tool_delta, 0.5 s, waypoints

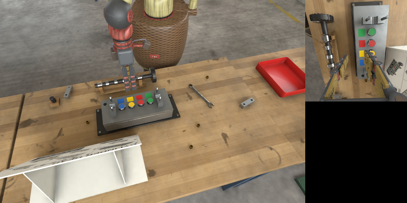R -100 547 493, 1 100 -6, 23 -6 -97, 48. Base. Camera 705, -1 82 58, 100 1 0

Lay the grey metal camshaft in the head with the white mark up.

R519382518493500504500 B500500500
